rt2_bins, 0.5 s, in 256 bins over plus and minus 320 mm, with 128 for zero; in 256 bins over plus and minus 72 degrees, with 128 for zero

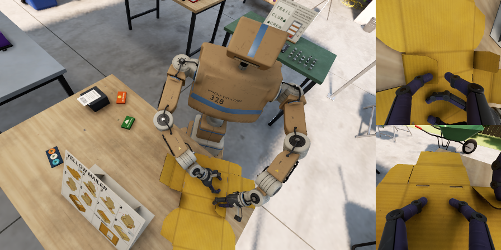R 445 69 16, 0 76 -66, 100 0 0, 44, tips 0 -31 146, 0 30 146. L 553 62 56, 12 -45 -88, 0 -89 45, 23, tips 0 21 146, 0 -19 146. Base. Camera 721 -193 952, -54 2 -84, -20 97 15

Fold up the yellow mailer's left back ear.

0 128 128 128 128 128 128 144 128 128 129 128 128 128 126 128 125 128 128 128 210 128 128 128 128 128 128 128 128 128
